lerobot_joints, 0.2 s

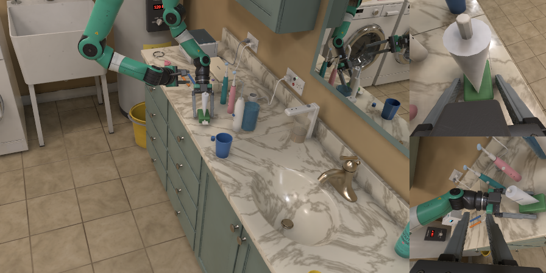R joints -12 -33 102 74 -50 150, 159 16 206, 37 83 -42, 20 -51 -83, 31. L joints -6 5 38 -119 43 67, 243 28 18, 19 -62 -76, -96 -30 0, 68. Torso joints 639. Base. Camera 433 -1435 1070, -9 78 -62, 98 17 7
{"right_j1.pos": -11.8, "right_j2.pos": -33.0, "right_j3.pos": 102.4, "right_j4.pos": 74.3, "right_j5.pos": -49.9, "right_j6.pos": 150.2, "right_grip.pos": 39, "left_j1.pos": -5.9, "left_j2.pos": 5.0, "left_j3.pos": 38.2, "left_j4.pos": -118.9, "left_j5.pos": 43.4, "left_j6.pos": 66.6, "left_grip.pos": 85, "t1.pos": 639.2, "forward.pos": 0.0, "left.pos": 0.0, "turn_left.pos": 0.0}

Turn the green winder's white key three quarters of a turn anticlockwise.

{"right_j1.pos": -11.7, "right_j2.pos": -33.0, "right_j3.pos": 102.4, "right_j4.pos": 74.3, "right_j5.pos": -50.0, "right_j6.pos": 150.2, "right_grip.pos": 39, "left_j1.pos": -6.1, "left_j2.pos": 5.1, "left_j3.pos": 38.6, "left_j4.pos": -119.9, "left_j5.pos": 43.6, "left_j6.pos": 67.9, "left_grip.pos": 35, "t1.pos": 639.2, "forward.pos": 0.1, "left.pos": 0.0, "turn_left.pos": 0.0}
